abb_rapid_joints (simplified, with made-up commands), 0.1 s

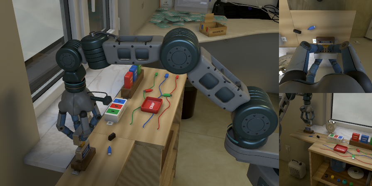R joints 43 -6 44 60 0 76 -38, 576 -411 119, 0 0 -100, 100 2 0, 29, tips 0 -23 156, 23 0 156, 0 24 156, -24 0 156. Torso joints 509. Camera 767 321 694, -41 -76 -50, -88 47 1
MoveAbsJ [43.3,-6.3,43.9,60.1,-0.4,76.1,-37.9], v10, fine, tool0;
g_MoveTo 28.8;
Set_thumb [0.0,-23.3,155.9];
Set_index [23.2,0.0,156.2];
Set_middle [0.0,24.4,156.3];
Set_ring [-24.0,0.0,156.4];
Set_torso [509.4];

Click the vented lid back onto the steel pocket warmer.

MoveAbsJ [43.6,-6.9,42.9,64.2,0.4,72.1,-38.4], v200, fine, tool0;
g_MoveTo 14.3;
Set_thumb [0.0,-4.1,146.4];
Set_index [-4.8,2.0,140.1];
Set_middle [1.0,-4.6,139.3];
Set_ring [6.0,2.0,139.3];
